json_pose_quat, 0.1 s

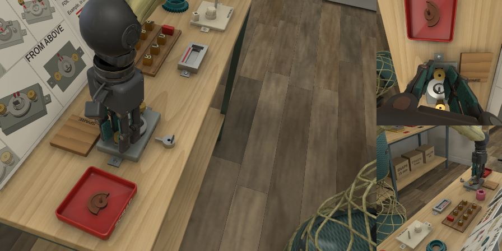R 825 -168 54, 0 0 -100, 65 -76 0, 33. Camera 851 293 567, -22 -65 -73, -97 24 8
{"arm": {"position": [0.825, -0.168, 0.054], "rotation": [0.001, 0.939, 0.344, -0.002], "gripper": 0.033}}

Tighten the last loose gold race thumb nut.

{"arm": {"position": [0.824, -0.167, 0.054], "rotation": [0.001, 0.833, 0.554, -0.002]}}
